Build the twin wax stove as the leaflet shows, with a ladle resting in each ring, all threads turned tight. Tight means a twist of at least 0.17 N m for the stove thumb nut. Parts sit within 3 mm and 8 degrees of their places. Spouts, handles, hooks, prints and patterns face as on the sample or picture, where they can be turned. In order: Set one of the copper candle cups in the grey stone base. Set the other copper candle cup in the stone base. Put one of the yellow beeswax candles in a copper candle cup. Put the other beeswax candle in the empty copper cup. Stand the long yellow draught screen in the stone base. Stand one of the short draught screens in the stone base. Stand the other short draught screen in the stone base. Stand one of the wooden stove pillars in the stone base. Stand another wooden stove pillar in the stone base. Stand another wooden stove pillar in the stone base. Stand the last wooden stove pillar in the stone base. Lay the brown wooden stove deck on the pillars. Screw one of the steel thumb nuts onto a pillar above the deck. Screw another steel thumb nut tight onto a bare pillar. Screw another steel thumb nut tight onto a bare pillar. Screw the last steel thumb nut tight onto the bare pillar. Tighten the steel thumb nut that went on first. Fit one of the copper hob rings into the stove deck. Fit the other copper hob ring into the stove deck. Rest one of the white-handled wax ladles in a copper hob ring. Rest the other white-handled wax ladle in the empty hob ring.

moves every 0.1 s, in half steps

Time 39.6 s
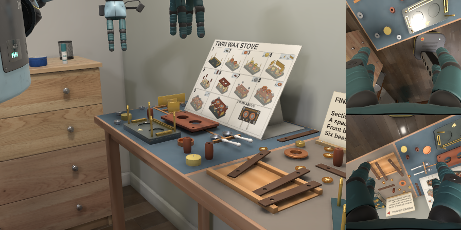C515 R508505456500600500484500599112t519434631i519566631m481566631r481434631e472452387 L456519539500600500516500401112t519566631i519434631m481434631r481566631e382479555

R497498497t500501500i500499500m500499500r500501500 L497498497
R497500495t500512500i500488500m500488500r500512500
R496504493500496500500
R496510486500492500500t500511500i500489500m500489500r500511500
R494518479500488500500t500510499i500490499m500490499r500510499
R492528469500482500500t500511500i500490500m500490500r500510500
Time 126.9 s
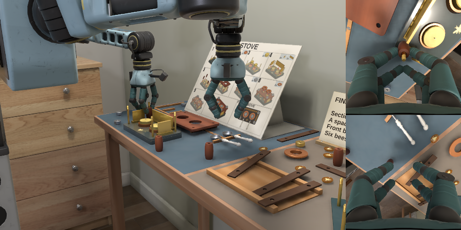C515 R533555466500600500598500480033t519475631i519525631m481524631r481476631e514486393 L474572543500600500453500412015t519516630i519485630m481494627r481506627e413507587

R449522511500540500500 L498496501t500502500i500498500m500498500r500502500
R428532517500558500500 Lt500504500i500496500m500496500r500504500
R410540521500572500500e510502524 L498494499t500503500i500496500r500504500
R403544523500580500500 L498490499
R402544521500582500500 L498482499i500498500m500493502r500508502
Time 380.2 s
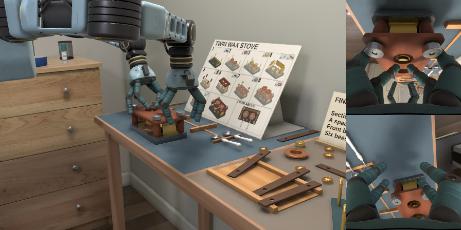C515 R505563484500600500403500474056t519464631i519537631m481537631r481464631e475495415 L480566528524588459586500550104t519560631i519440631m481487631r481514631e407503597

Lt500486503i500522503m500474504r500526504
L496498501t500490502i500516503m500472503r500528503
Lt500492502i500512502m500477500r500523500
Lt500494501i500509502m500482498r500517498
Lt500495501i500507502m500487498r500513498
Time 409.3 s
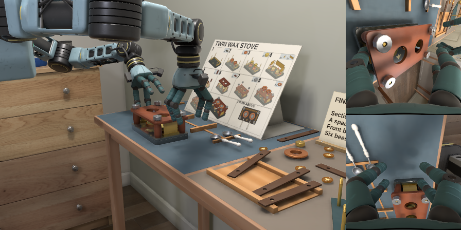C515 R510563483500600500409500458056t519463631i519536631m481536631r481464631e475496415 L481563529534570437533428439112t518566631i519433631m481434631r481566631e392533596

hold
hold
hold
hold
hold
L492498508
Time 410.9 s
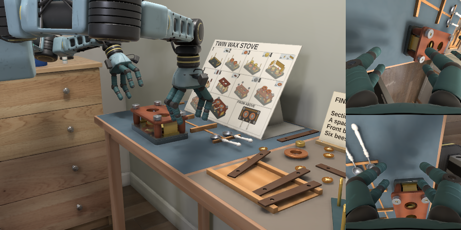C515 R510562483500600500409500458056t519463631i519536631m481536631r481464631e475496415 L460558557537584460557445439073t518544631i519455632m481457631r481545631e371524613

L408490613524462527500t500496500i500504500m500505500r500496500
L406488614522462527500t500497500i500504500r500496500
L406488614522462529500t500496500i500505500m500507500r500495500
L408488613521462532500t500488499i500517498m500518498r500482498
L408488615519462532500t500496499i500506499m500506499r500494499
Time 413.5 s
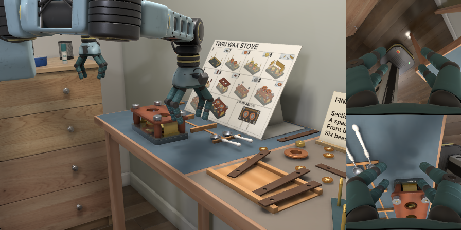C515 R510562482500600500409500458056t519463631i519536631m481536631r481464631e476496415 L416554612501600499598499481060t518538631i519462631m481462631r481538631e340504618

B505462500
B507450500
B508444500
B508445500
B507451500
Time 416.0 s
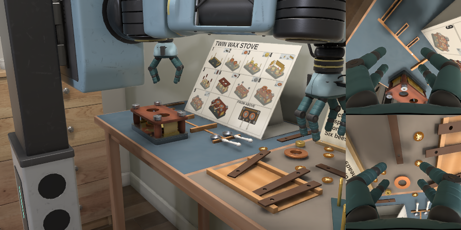C515 R584562445500600500409500460056t519463631i519536631m481536631r481464631e548496378 L493553577500600500598500479060t518538631i519462631m481462631r481538631e417504584

hold
hold
hold
L498500494501498502500t500512500i500488500m500488500r500512500
L499500490501496504500t500524500i500476500m500476500r500524500
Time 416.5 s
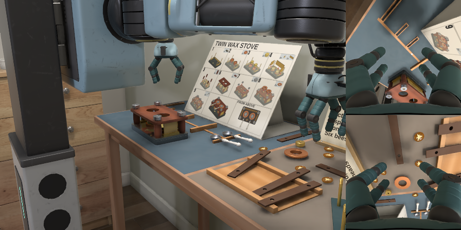C515 R584562445500600500409500460056t519463631i519536631m481536631r481464631e548496378 L493553576500600500598500479069t518543632i519458631m481458631r481542631e417504584

L500502477502492508500t500526500i500473500m500473500r500527500
L500502467502488514500
L499504451503482520500m500490499
L501506440502478524500
L501508432503474528500
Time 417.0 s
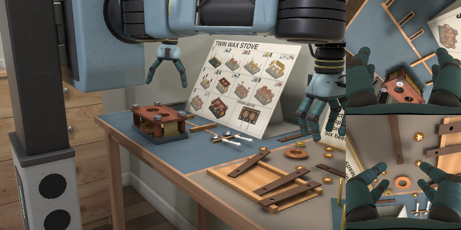C515 R584562445500600500409500460056t519463631i519536631m481536631r481464631e548496378 L493554568488599501599512490112t518566631i519434631m481434631r481566631e424508585

L501508425502472532500e584522497
L500510421501472535500e584506497
L502508419499470535500e584490497
L502508421496470534500e579486494
L500508421496470534500e574486491
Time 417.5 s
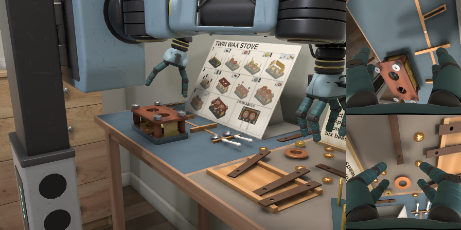C515 R585563445500600500409500460056t519463631i519536631m481536631r481464631e548496378 L493556552464593496593536511112t518566631i519434631m481434631r481566631e441510584

L501510423494470533500e569484488
L499510424492470533500e565480487
L499510424490470534500e559480487
L499510424490470532500e558486483
L500510428489470530500e545494484
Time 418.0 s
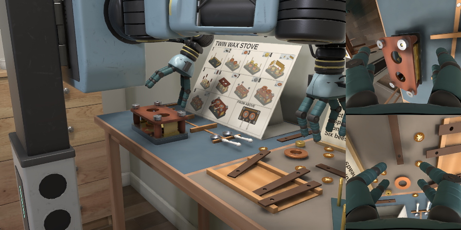C515 R585563445500600500409500460056t519463631i519536631m481536631r481464631e548496378 L493558537446583483579556525112t518566631i519434631m481434631r481566631e455506581

L499510432489472528500e539510482
L497508443490476523500
L498506453490480517500
L498504468493486512500
L498504478494490508500
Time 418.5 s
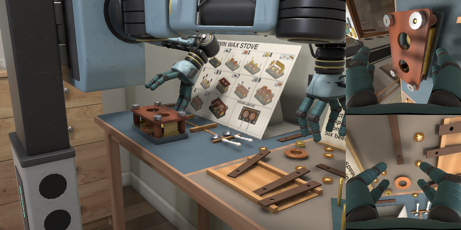C515 R585562445500600500409500460056t519463631i519536631m481536631r481464631e548496378 L493560524437571468563570533112t518566631i519434631m481434631r481566631e460508578

L497502488
hold
hold
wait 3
L494508500
L487514499
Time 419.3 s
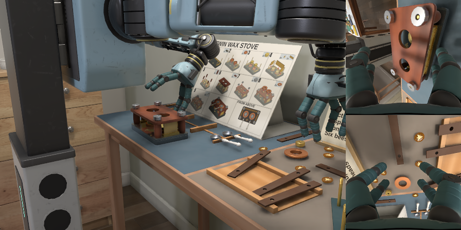C515 R585562445500600500409500460056t519463631i519536631m481536631r481464631e548496378 L493560523437570466561572533112t518566631i519434631m481434631r481566631e461509578

L481520497
L478518495
L478512493
L480506493
L484502494
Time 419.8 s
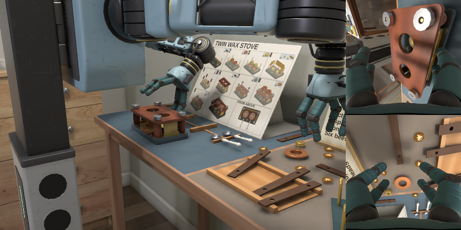C515 R585562445500600500409500460056t519463631i519536631m481536631r481464631e548496378 L489563522437570466561572533112t518566631i519434631m481434631r481566631e458511579

L488500495
hold
L493500498
hold
hold
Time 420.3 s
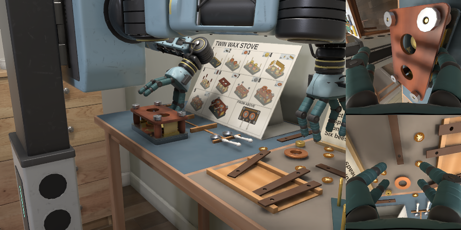C515 R585562445500600500409500460056t519463631i519536631m481536631r481464631e548496378 L488563522437570466561572533112t518566631i519434631m481434631r481566631e458511579

L496498499
hold
hold
hold
L498500501
L507500504
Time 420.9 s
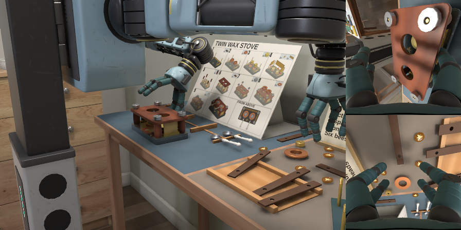C515 R585562445500600500409500460056t519463631i519536631m481536631r481464631e548496378 L488563522437570466561572533112t518566631i519434631m481434631r481566631e457511579

L517496510t501500499
L527484516
L533470522
R501486496500502500500 L534460535503504495500
R504476484500508500500 L530456550507510486500t500494501i500506500m500506500r500494500e506456507
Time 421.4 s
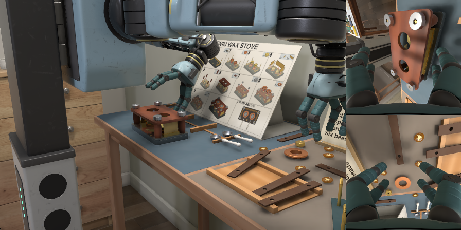C515 R585562445500600500408500460056t519463631i519536631m481536631r481464631e548495378 L493560525437570466562571533112t519566630i519434631m481434631r481566631e460509578

R517478456500524500500 L516462578513520472500t499487501i500512500m500512500r500488500e484434519
R532488425500540500500 L502474603518530458500t499487501m500512500e454432529
R546500399500554500500 L490482620521538447500t500489500i500511500m500511500r500489500e420442535
R553504387500562500500e467502461 L486488630520542443500t500490500i500510500m500511500r500489500
R555508380499566498500 L485488634517542440500t500490500i500511500m500511500r500489500
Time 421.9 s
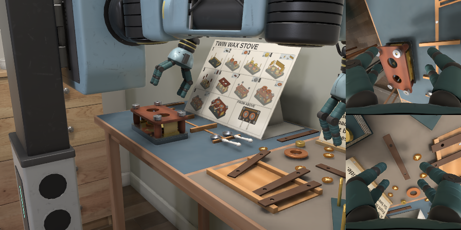C515 R592560430499600501401499486056t519463631i519536631m481536631r481464631e543496371 L495555546456589486585546525086t519550632i519448632m481449631r481552632e449497584

R557506380498566499500 L484490635513542441500t500489500i500510500m500511500r500489500
R555508378498566499500 L484492630511540441500t500492500i500510500m500510500r500490500
R555508378498566501500 L484492622509538446500t500496500i500504500m500504500r500496500
R555508378500566500500 L486494597505530457500t500497500i500504500m500504500r500496500
R557510378499568498500 L489496569502522468500t500500499i500500499m500501500r500500499
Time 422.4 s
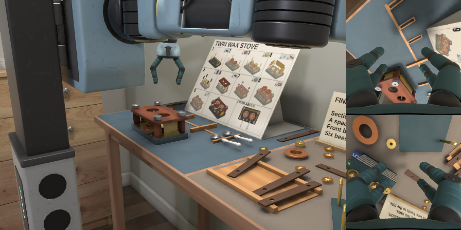C515 R604562405499600501406499534056t519463631i519536631m481536631r481464631e538496366 L493553572493600499600507501064t518539632i519459632m481460631r481541632e422495586

R559510377498568499500 L493498537502512483500t500492499i500513499m500514499r500487499
R558514381498566499500 Lt500499500i500503500m500502500r500498500
R551532394498558499500 Lt500491499i500514498m500514498r500486498
R541552413498548499500 Lt500503500i500497500m500495500r500503500
R527560443498532499500 L498500501
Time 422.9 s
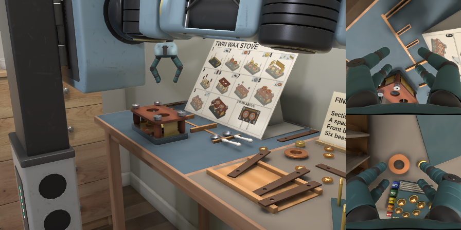C515 R616568380499600501432499573056t519463631i519536631m481536631r481464631e541498369 L493553577500600500600500496050t518534631i519467631m481468631r481532631e417495585

R513554470
R503534489
Lr500502500
hold
hold
hold
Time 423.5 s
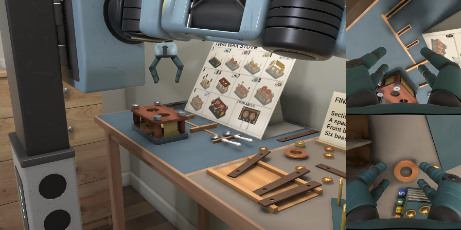C515 R617574377500600500435500576056t519463631i519536631m481536631r481464631e543500371 L493553577500600500600500496059t518538631i519462631m481462631r481538631e417495585

R499500502
hold
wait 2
R498514509
R501528518
R501540518
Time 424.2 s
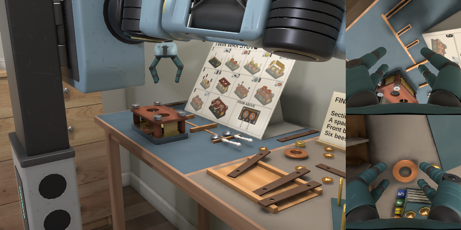C515 R617576379500600500435500576056t519463631i519536631m481536631r481464631e544500372 L493553577500600500600500496059t518538631i519462631m481462631r481538631e417495585

R501538512e513506519
R499526504
hold
hold
Rt500506500i500494500m500494500r500506500
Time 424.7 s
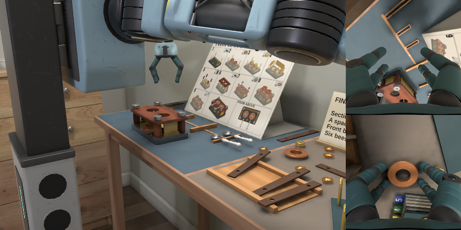C515 R618582380500600500435500576056t519463631i519536631m481536631r481464631e545501375 L493553577500600500600500496059t518538631i519462631m481462631r481538631e417495585

Rt500502500i500498500m500498500r500502500
Rt500505500i500492499m500492499r500508499
Rt500505500i500495500m500495500r500505500
Rm500495500r500505500
Rt500505500i500496500m500499500r500501500
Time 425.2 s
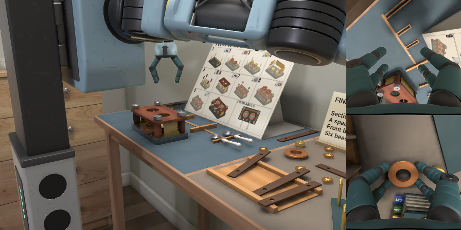C515 R618582380500600500435500576044t519469631i519530631m481530631r481469631e545501375 L493553577500600500600500496059t518538631i519462631m481462631r481538631e417495585

Rt500504500i500500501m500501500r500499500
Rt500503500i500494499m500494499r500506499
Rt500506498i500488497m500486497r500513497
Rt500510497i500481495m500480495r500518496
Ri500483496m500482496
Rt500509498
Rm500484496
hold
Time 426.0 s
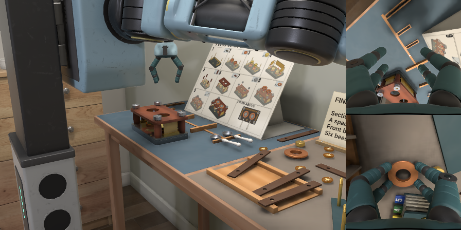C515 R618582380500600500435500576038t519473630i519527631m481528631r481471631e545501375 L493553577500600500600500496059t518538631i519462631m481462631r481538631e417495585

hold
R498482501
R497460503
R491426515500496500500
R482402534500488500500
R465406565500476500500
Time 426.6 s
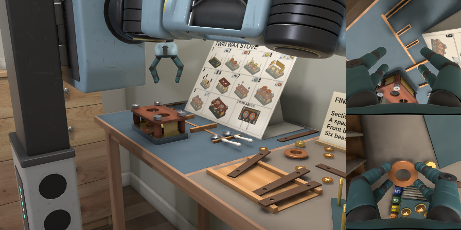C515 R617573382500600500433500575038t519473630i519527631m481528631r481471631e543498371 L493553577500600500600500496059t518538631i519462631m481462631r481538631e417495585

R453426595500466500500
R444456616500458500500
R438474628500452500500
R435486631501450502500
R431490632501450502500
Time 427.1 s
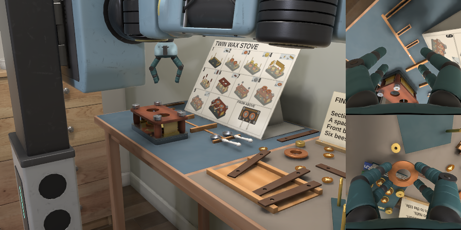C515 R606563405501600499415501553038t519473630i519527631m481528631r481471631e540496368 L493553577500600500600500496059t518538631i519462631m481462631r481538631e417495585

R426492629501450502500
R421492626502450501500
R416492621502448501500
R409492617502448501500e523494523
R403492610501448502500e526492526
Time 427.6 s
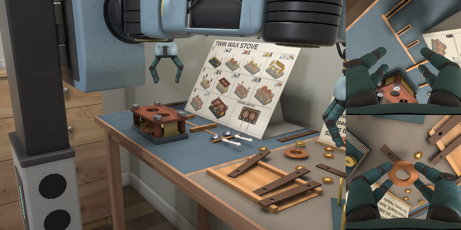C515 R591561430501600499402501519038t519473630i519527631m481528631r481471631e543496371 L493553577500600500600500496059t518538631i519462631m481462631r481538631e417495585

R397492605501448502500
R392492601501448502500
R387490596501448502500
R384490592502448501500
R381492591502448501500
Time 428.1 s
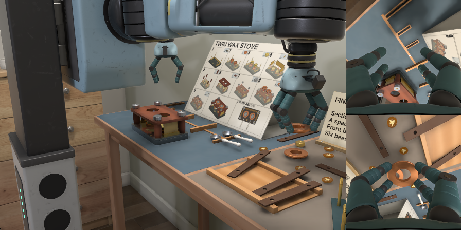C515 R571560449501600499401501486038t519473630i519527631m481528631r481471631e548495378 L493553577500600500600500496059t518538631i519462631m481462631r481538631e417495585

R381492589501448502500e541496568
R381492589501448502500e540494583
R382492587501448502500e540494591
R382492587501448502500e538498604
R382492587501448502500e532496616
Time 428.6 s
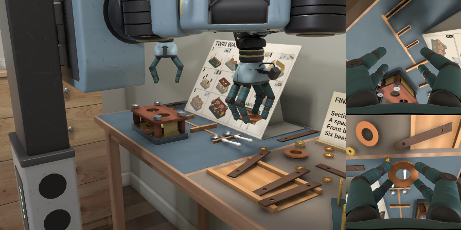C515 R545558470501600499415501448038t519473630i519527631m481528631r481471631e556494395 L493553577500600500600500496059t518538631i519462631m481462631r481538631e417495585

R380492587501448502500
R380492587501448502500
R380492587501448502500
R380492587501448504500
R380492587503448503500
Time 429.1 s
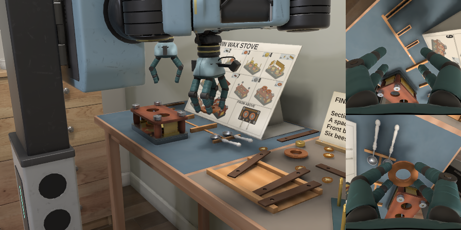C515 R521557488501600499439500421038t519473630i519527631m481528631r481471631e559494423 L493553577500600500600500496059t518538631i519462631m481462631r481538631e417495585

R380492587502448501500
R380492587502448501500
R382492585501450502500
R388494579501452502500
R416508559501464502500
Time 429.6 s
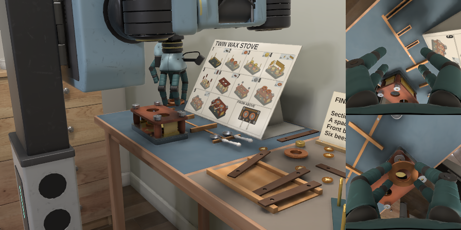C515 R498555506501600499471499404038t519473630i519527631m481528631r481471631e550495451 L493553577500600500600500496059t518538631i519462631m481462631r481538631e417495585

R445520535502476501500
R473522515
hold
hold
hold
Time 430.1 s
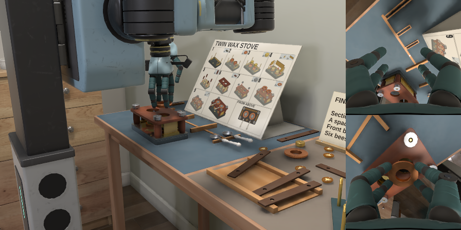C515 R491558511501600499482500402038t519473630i519527631m481528631r481471631e545496458 L493553577500600500600500496059t518538631i519462631m481462631r481538631e417495585

hold
R500514494
R501530489
R501540489
R500536492t499506499i501488497m501488497r501512497
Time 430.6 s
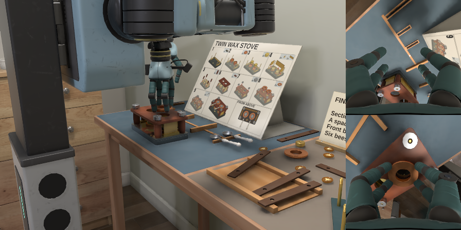C515 R491562510500600500482500402038t519473630i519527631m481528631r481471631e546498458 L493553577500600500600500496059t518538631i519462631m481462631r481538631e417495585

R499524496t500502499i500496499m500496499r500504499
Rt500499500i500501500m500501500r500499500
Rt500497500i500503500m500503500r500497500
Rt500495500i500505500m500505500r500495500
Rt500493500i500507500m500506500r500493500
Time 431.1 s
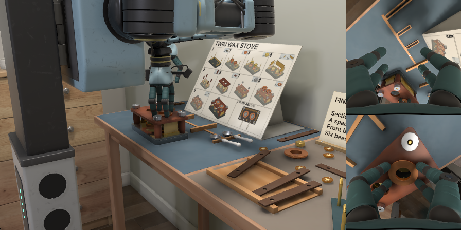C515 R491565510500600500482500402044t519470630i519530631m481530631r481469631e545500458 L493553577500600500600500496059t518538631i519462631m481462631r481538631e417495585

Rm500507500
Rt500497501m500506501
Rm500505501r500497501
hold
Rr500501500
Rr500502500
Rm500501500
hold
Rm500500499
R501492496
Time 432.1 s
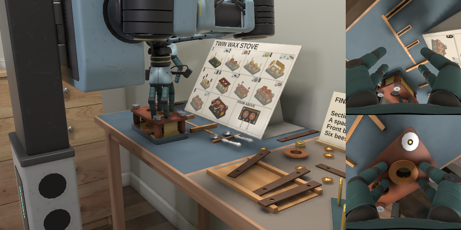C515 R491565510500600500482500402055t519464631i519536631m481538631r481464631e545500458 L493553577500600500600500496059t518538631i519462631m481462631r481538631e417495585

R501478496m500499500r500501500
R512458491500506500500
R534444479500514500500m500498500
R561452463500526500500
R588478450500536500500m500499500
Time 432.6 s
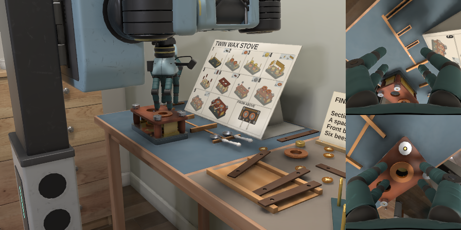C515 R494559508500600500477500403055t519464631i519536631m481536631r481464631e549496453 L493553577500600500600500496059t518538631i519462631m481462631r481538631e417495585

R605506442500542500500
R613522435500546500500
R613528435498546501500e538500391
R613528433498546501500e528502387
R613526435498546499500
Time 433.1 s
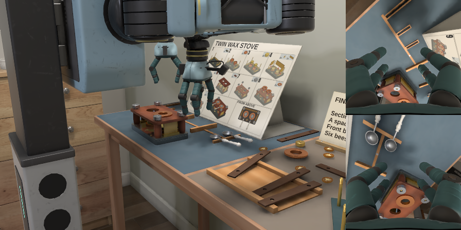C515 R516560496500600500449500414055t519464631i519536631m481536631r481464631e558496430 L493553577500600500600500496059t518538631i519462631m481462631r481538631e417495585

R613526433499548498500
R615528435499548498500
R615528435499548498500
R615528435499546498500
R613526433499546498500
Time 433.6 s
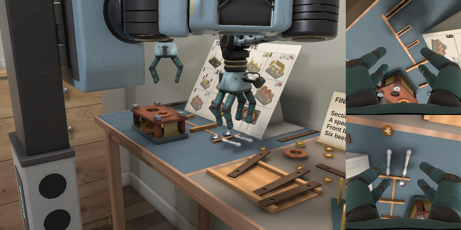C515 R540566483499600500423500436055t519464631i519536631m481536631r481464631e559498408 L493553577500600500600500496059t518538631i519462631m481462631r481538631e417495585

R613526435500546500500
R613526435500546500500
R611526436499546498500
R608526439499544498500e487502460
R594522447499538498500e491498473 Le501506502
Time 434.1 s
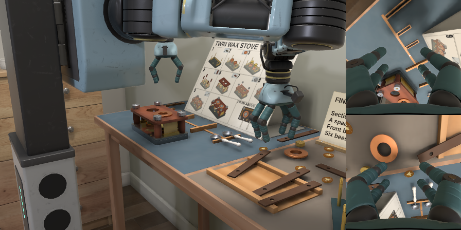C515 R566572469499600500405499468055t519464631i519536631m481536631r481464631e556500395 L493553577500600500600500496059t518538631i519462631m481462631r481538631e417495585

R570516459499530498500
R543510474499520498500
R522502488
hold
hold
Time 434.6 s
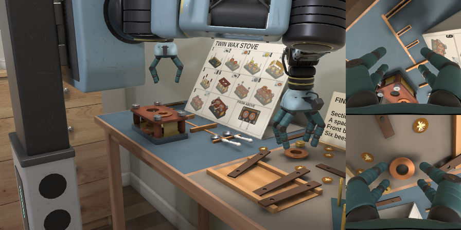C515 R576575464500600500402500482055t519464631i519536631m481536631r481464631e555499392 L493553577500600500600500496059t518538631i519462631m481462631r481538631e417495585

hold
R499516502
R499530504
R499540504
R499538502
R498526499
